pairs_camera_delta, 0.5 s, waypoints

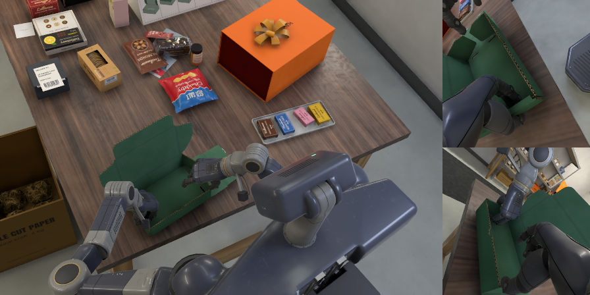R -71 119 1587, -28 41 87, -96 -9 -26, 47, tips 16 5 123, 15 90 125, 6 44 75, -10 40 66, -21 39 59. L -248 230 1614, -30 63 71, -73 32 -60, 6, tips 15 -34 124, 23 -55 124, 6 -55 123, -10 -44 55, -22 -42 51. Base. Camera 1496, 10 -56 -82

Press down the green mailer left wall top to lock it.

R: position x=-15 y=-69 z=+63 rotation rx=+7.3 ry=-10.9 rz=-23.4 grip=-14 thumb thumb_x=-1 thumb_y=+11 thumb_z=-13 index index_x=+0 index_y=-11 index_z=-14 middle middle_x=+0 middle_y=+0 middle_z=-1 ring ring_x=+0 ring_y=+0 ring_z=+0 little little_x=+0 little_y=+0 little_z=+0 | L: position x=-1 y=+3 z=+5 rotation rx=-3.4 ry=-4.0 rz=+2.4 grip=-6 thumb thumb_x=+2 thumb_y=-14 thumb_z=-4 index index_x=-1 index_y=+2 index_z=-2 middle middle_x=+0 middle_y=+3 middle_z=-1 ring ring_x=+0 ring_y=+0 ring_z=+1 little little_x=+1 little_y=+0 little_z=+0 | base forward=+0 left=+0 turn_left=+0.0
